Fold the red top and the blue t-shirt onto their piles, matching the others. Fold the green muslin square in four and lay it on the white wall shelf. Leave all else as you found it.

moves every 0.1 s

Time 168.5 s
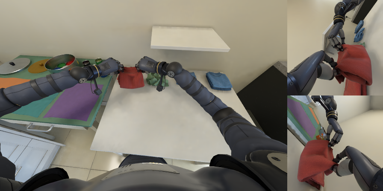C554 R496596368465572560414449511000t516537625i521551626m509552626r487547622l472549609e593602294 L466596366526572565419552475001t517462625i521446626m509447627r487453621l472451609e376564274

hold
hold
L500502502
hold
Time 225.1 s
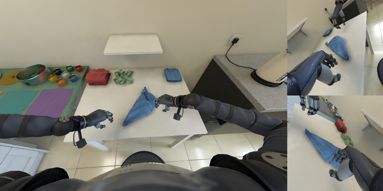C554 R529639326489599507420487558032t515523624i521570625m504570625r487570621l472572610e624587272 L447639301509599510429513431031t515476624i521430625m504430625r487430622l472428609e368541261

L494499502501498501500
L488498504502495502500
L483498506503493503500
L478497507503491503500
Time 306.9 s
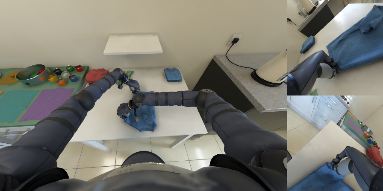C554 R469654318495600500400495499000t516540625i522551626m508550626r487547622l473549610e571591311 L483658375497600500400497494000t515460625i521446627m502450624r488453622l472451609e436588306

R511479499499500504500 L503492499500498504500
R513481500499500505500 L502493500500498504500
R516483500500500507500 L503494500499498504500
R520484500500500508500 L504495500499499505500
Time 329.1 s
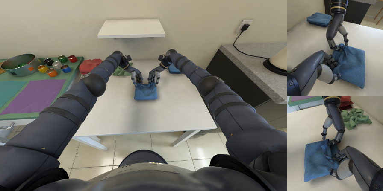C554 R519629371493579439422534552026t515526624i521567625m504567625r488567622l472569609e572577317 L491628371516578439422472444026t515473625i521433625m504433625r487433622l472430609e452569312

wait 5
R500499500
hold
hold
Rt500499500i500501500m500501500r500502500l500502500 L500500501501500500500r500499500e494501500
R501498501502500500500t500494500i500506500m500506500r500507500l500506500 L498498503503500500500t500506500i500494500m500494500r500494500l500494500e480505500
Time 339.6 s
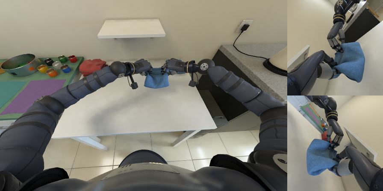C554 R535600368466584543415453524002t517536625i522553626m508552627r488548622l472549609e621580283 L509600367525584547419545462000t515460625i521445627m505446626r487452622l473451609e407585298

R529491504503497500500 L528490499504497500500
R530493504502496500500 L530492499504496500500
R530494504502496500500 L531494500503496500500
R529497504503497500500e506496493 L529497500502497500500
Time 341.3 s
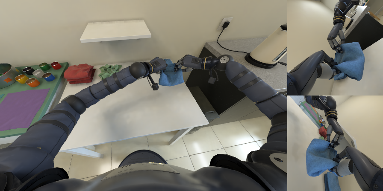C554 R554597371463581545413452516002t517536625i522553626m508552627r488548622l472549609e627579276 L528597367523581554422549460000t515460625i521445627m505446626r487452622l473451609e429591306

L501500500 B522499430
R501499499 B521499429
B520499433
B518499441
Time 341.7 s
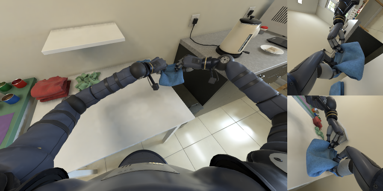C554 R554597371463581545414452516002t516536625i522553626m508552627r488548622l472549609e625578277 L528597367523581554422548460000t515460625i521445627m505446626r487452622l473451609e427591302

B515499452
R498499500 L498499499 B510499467
R498499500 L498499499 B505500483
R497499500 L497499499 B503500501
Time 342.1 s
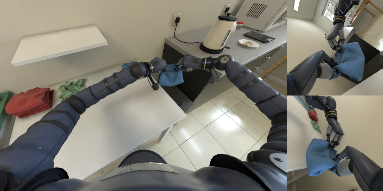C554 R554597371463581545414452516002t516536625i522553626m508552627r488548622l472549609e625579277 L528597367523581554422548460000t515460625i521445627m505446626r487452622l473451609e426591302

B507500519
B513500536
L497501503500499500500 B518501551
R498501502 B522501562
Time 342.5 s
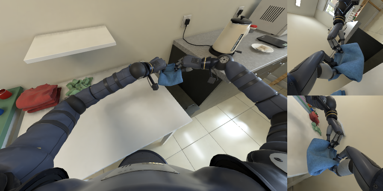C554 R553597371463581545414452516002t516536625i522553626m508552627r488548622l472549609e625579278 L527597367522581554422548460000t515460625i521445627m505446626r487452622l473451609e426591303

R497500501500499500500 B524501567
R498499500 L498500499 B524501567
B522501564
B519501554
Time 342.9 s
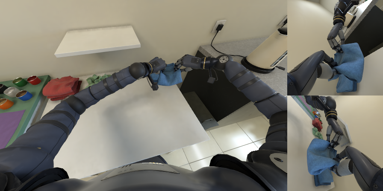C554 R553597371462581544414452515002t516536625i522553626m508552627r488548622l472549609e625579278 L527597367522581554422548460000t515460625i521445627m505446626r487452622l473451609e426591302

B515501540
R502499498 B509500523
L502499498
R503499497 L503498498
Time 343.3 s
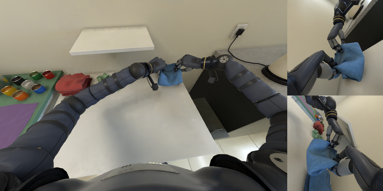C554 R553597371463582544413452515002t517536625i522553626m508552627r488548622l472549609e625579277 L527597367523581554423549460000t515460625i521445627m505446626r487452622l473451609e426591302

hold
hold
hold
hold
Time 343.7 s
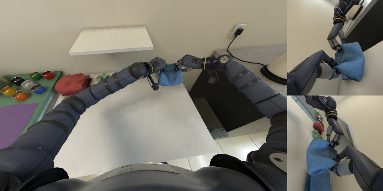C554 R554597371463581545414452515002t517536625i522553626m508552627r488548622l472549609e625579278 L528597367522581554422548460000t515460625i521445627m505446626r487452622l473451609e427591302

hold
R503500503 L503500502
R505500507 L506500507
R509501512 L509501512
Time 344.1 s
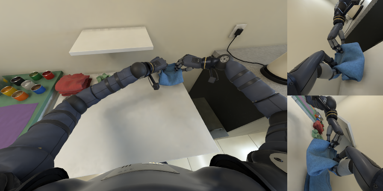C554 R555597373463581545414452515002t517536625i522553626m508552627r488548622l472549609e625579279 L529597369522581554422549460000t515460625i521445627m505446626r487452622l473451609e428590303

R512502516 L511502516
R513503518500501501500 L513503518
R512503519 L512504519
R510504520 L511505519
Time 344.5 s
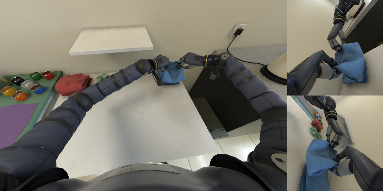C554 R560598380462581545414451516002t517536625i522553626m508552627r488548622l472549609e621581283 L534598376522581554422548459000t515460625i521445627m505446626r487452622l473451609e434588305

R509505519 L509506518
R507507518 L507508518
R506509518500501500500 L506509518500499500500
R505511518 L505511518499499500500
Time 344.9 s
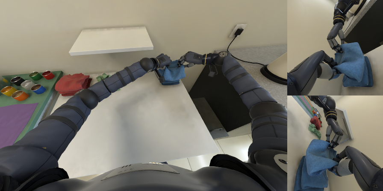C554 R563602388462581545414451516002t517536625i522553626m508552627r488548622l472549609e616583289 L538602384522581554422548459000t515460625i521445627m505446626r487452622l473451609e441586307

R505514518499500499500 L503514518499500500500
R502517517 L501516516499500500500
R499517516498500499500 L500517515498500499500
R498517513497501499500 L499517513497500499500e507489504
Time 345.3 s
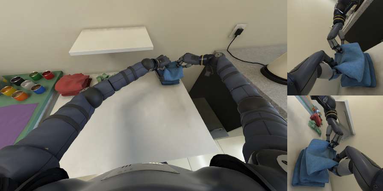C554 R564609396463582543414452517002t517536625i522553626m508552627r488548622l472549609e608584296 L539609391522583552423547458000t515460625i521445627m505446626r487452622l473451609e446584308

R498515512497501499500 L498516512497500500500e505485505
R499513508497500499500 L498512508498500500500e504488505
R499508505 L499508505498500499500e503492503
R500504502 L499503503
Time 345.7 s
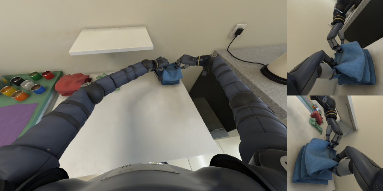C554 R564614399463584540414453519002t517536625i522553626m508552627r488548622l472549609e603583301 L538614395522584549423546456000t515460625i521445627m505446626r487452622l473451609e448579310

hold
hold
hold
hold
hold
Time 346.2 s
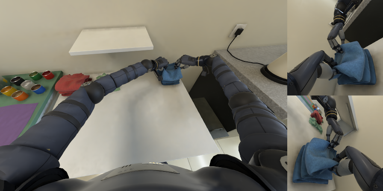C554 R564615399464584540414454519002t517536625i522553626m508552627r488548622l472549609e603583301 L538614396523584549423546456000t515460625i521445627m505446626r487452622l473451609e448578310

R499504502497500500500 L499505501498500500500
R499509504495501500500 L498510503495499500500e506492502
R499511506495501499500 L498511505494499499500e507490502
R499511505495501499500 L498510506495499499500e509492502
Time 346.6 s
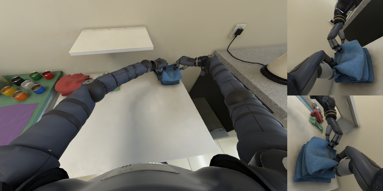C554 R563618401464587535413455523002t516536625i522553626m508552627r488548622l472549609e599582304 L537618397523587543424544452000t515460625i521445627m505446626r487452622l473451609e450576311

R499510505495501499500 L498510505495499499500
R499509504495501499500 L498508505495499499500
R499505503 L499506502
hold
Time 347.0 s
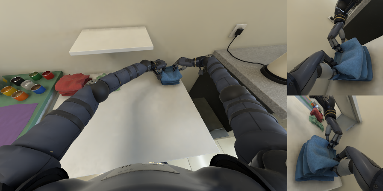C554 R563622402465589530413457526002t516536625i522553626m508552627r488548622l472549609e594581308 L537622398524589539425542449000t515460625i521445627m505446626r487452622l473451609e454576310

hold
L500500500
R500501500499500500500
R500501500
hold
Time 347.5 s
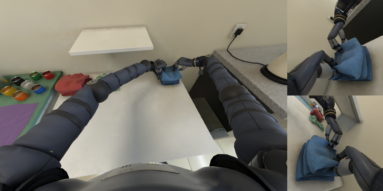C554 R563622402465589530413457526002t516536625i522553626m508552627r488548622l472549609e593580308 L537622398524589539425542449000t515460625i521445627m505446626r487452622l473451609e454576310

hold
hold
R501499500t503535483i497480491m497487493r500501500l500502500 L499499500t505465482i498521490m500509495r500498500l499498500
R502498499t501517492i499497498m497500497r499511501l499509501 L498498499t502485493i500505497m499498498r499489501l498492501
R503497499t499495498i499512499m497514498r499523502l499520501 L497498499t501509499i500487500m499488499r499477502l499479501
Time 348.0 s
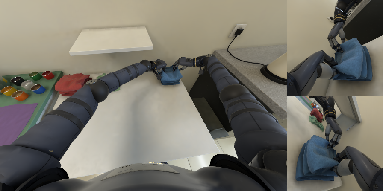C554 R563621402465589529413457526002t516536625i522553627m505553627r487551622l472552610e594580308 L537621398524589539425542449000t515460625i523445627m505445626r487449622l472448610e453576310

R503498499t499486500i499518499m499518499r500522499l500521500 L497498499t500519500i499484500m499484500r500476501l500477500
R503497500t499482500i499518498m499517498r501515499 L497497499t500523500i498483498m500484500r501485499l501484499
R503497500t500486501m500510499r501505498l501508499 L497497499t499515500i499491498m500491500r501495498l501493499
Rt500495500i500504500m500503500l501504499 L497497499t500505500i500497499m500497500l501498499
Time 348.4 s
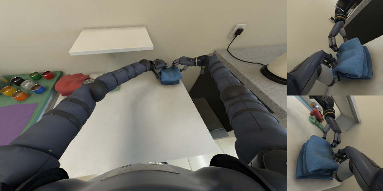C554 R565620402465589530413458526038t515520624i521573625m504573625r488572622l472573610e594580308 L535620398524589539425542449038t515480624i521427625m504427625r487428622l472426609e451575311

R502498499t500500501i500499501 L498497498t500499500
R503498499t500502500 L498497498l500499500
R503498499 L497498499t500499500
R502497500 L498498499
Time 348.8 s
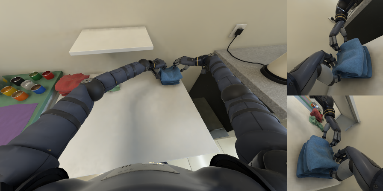C554 R566619402465589530413458526035t515522624i521572626m504572625r488572621l472575609e595579308 L534619397524589539425542449036t515478624i521428625m504428625r487428622l472425609e449575311

R502497500 L498498499
hold
hold
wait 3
R499500500
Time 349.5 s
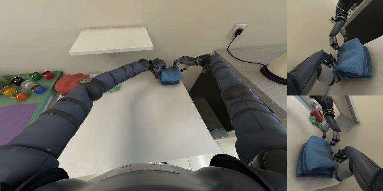C554 R566619402465589530413458526035t515522624i521572626m504572625r488572621l472575609e595579308 L534619397524589539425542449036t515479624i521428625m504428625r487428622l472425609e448575311

hold
hold
hold
R502498500 L499497499
R505495500500501500500 L498495498501499500500e493494501
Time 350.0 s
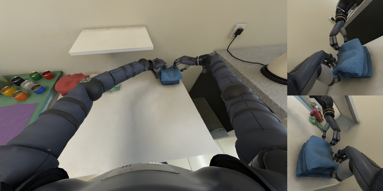C554 R567619402465589530413458527035t515522624i521572626m504572625r488572621l472575609e595579308 L534618397524589539425542449036t515479624i521428625m504428625r487428622l472425609e448575311

R509492498500502501500 L495492496502498499500
R511490496500503501500 L492491493503498500500
R510489493500503500500 L490491489503497500500
R509488490500503500500e523501484 L488492486503496499500
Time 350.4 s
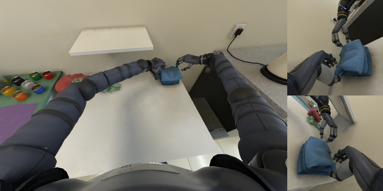C554 R571614400466589531415457530035t515522624i521572626m504572625r488572621l472575609e600579304 L530615393522587544427545448036t515479624i521428625m504428625r487428622l472425609e440575311

R508488484498505500500e530501477 L486494480501494499500
R507487478496507500500 L484494474501493499500
R506488473496508499500 L481495469501492498500
R505490471496508499500 L478496467500491498500
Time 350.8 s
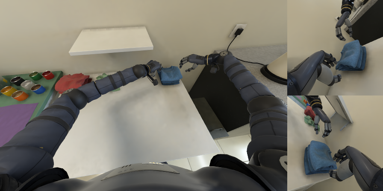C554 R574610392470591530418459540035t515522624i521572626m504572625r488572621l472575609e614579293 L524613384520586547433547442036t515479624i521428625m504428625r487428622l472425609e429585306

R502493473495506499500 L476497468498492498500
R499495476495505499500 L475498470495493498500e473509487
R495496477496504499500 L474499471494494499500
R492497477496504499500 L472499470494494499500
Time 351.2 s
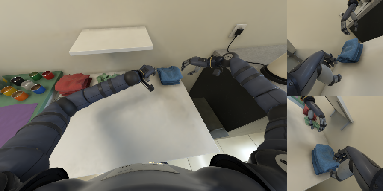C554 R574608381474593526421464549035t515522624i521572626m504572625r488572621l472575609e623576282 L513611370518588545442546433036t515479624i521428625m504428625r487428622l472425609e417590299

R489497477495504498500 L470500469494494499500
R486497477495504498500 L469500469493494499500
R484497478496504499500 L467500471493494499500
R484498479496504499500e508488490 L466500474493494499500e470497482
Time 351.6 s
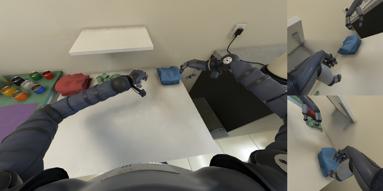C554 R568606370478595521424470557035t515522624i521572626m504572625r488572621l472575609e628573276 L498611356516591538451541423036t515479624i521428625m504428625r487428622l472425609e405593292

R484499481495504498500 L465501477493494499500e470495481
R484498483496504498500 L464501479494494499500e471493480
R484499484496504499500 L463501483494495499500
R485499485497504499500 L463500486495496500500
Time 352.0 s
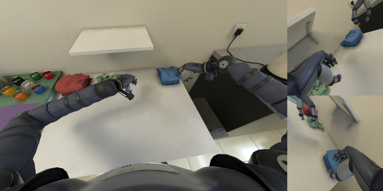C554 R561606362482597517427475563035t515522624i521572626m504572625r488572621l472575609e630569274 L482611347515594532459535416036t515479624i521428625m504428625r487428622l472425609e392590283

R486500487498503499500 L462500488496496501500
R487500487499503499500 L461500489496497501500
R486500487499503499500 L460501490496497501500
R485500487499503499500 L459500490497497501500
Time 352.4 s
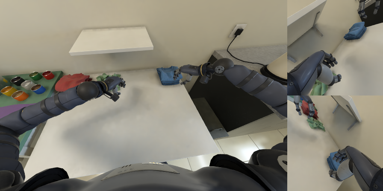C554 R555606357484597516430478567035t515522624i521572626m504572625r488572621l472575609e631568273 L465611342512595527463530412036t515479624i521428625m504428625r487428622l472425609e380585272

R485501488499503499500 L459500490497497502500
R485501489499503500500 L458501490497497502500
R485501489499503500500 L458501490497497501500e477473467
R485501489499503499500 L457500490497497501500
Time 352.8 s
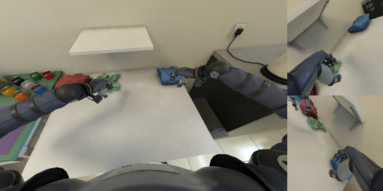C554 R549607352485598515433479571035t515522624i521572626m504572625r488572621l472575609e631568273 L447611338509597524466526410036t515479624i521428625m504428625r487428622l472425609e370575258

R485501490499502499500 L456500491497497501500
R485501491499502499500 L455501491497497501500
R484502492499503499500 L454501491497497501500
R484503493499503499500 L454501492497497501500
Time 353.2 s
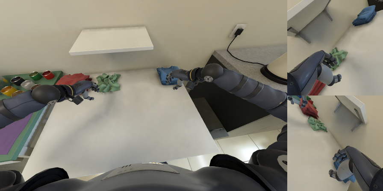C554 R542607348487598514435481574035t515522624i521572626m504572625r488572621l472575609e629571276 L427611334507598520470521407036t515479624i521428625m504428625r487428622l472425609e364563243

R485503493499503499500 L455501493497497501500
R486503495499503499500 L459501493498498501500
R489502497 L468501494498498501500
R492501498500501500500 L478501496
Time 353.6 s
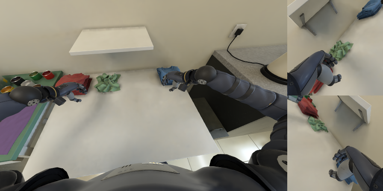C554 R537608346489598513438482576035t515522624i521572626m504572625r488572621l472575609e626573280 L412612331505598518472518406036t515479624i521428625m504428625r487428622l472425609e362554232

R496501499 L489501499
L497500500
hold
hold
hold
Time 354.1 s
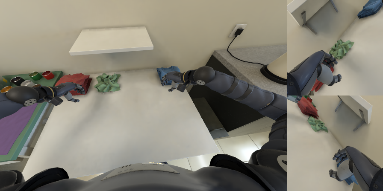C554 R536608346489598514438482576035t515522624i521572626m504572625r488572621l472575609e626574280 L410612331505598517473518405036t515479624i521428625m504428625r487428622l472425609e362553231

R492500501500501500500i500499500r500498500l500498500
R483502501500502499500t500504499i500496499m500498499
R471504502499503499500t500502500i500498500m500498500
R461505503499504499500t500504499i500497499e470515531
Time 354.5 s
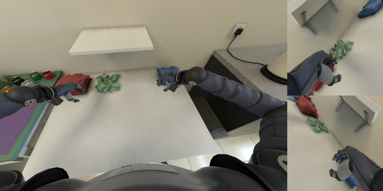C554 R527610347490599513440484579031t515524624i521569625m504570625r488570621l472573609e620578286 L410612331505598517473518405036t515479624i521428625m504428625r487428622l472425609e362553231

R456506504499505499500t501508499i500495499m500498500e463516534
R455506505499505499500t500499501i500501500m500499500e458516533
R455507505499505499500e457516529
R456507505499506500500t499495501m500501500e457515525
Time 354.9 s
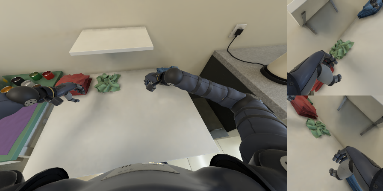C554 R510612348492599512445486583028t515526624i521569625m504569625r488570621l472573609e603585300 L410612331505598517473518405036t515479624i521428625m504428625r487428622l472425609e362553231

R459507504499506500500e457511522
R461507505499505499500
R462508505499505499500
R464508505499505499500
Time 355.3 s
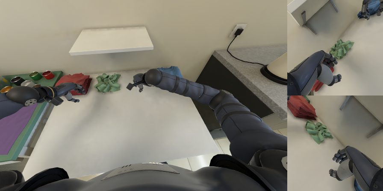C554 R491616351494599510453488588032t515524624i521570625m504570625r488570621l472573609e585589308 L410612331505598517473518405036t515479624i521428625m504428625r487428622l472425609e362553231

R466508506499505499500
R468508506499505499500
R469509506499504499500
R469509507498503499500
